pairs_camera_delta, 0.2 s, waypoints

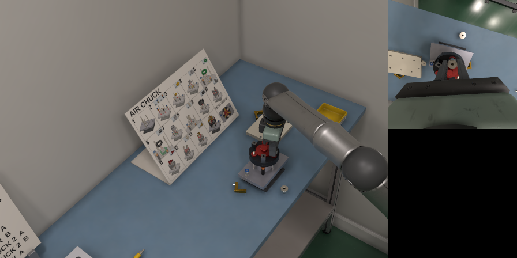R 254 64 1483, 9 71 70, -34 68 -65, 23. Base. Camera 1256, -9 -71 -70

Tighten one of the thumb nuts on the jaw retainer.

position x=+0 y=-1 z=-1 rotation rx=+1.6 ry=+10.9 rz=+10.1 grip=-11 | base forward=+0 left=+0 turn_left=+0.0
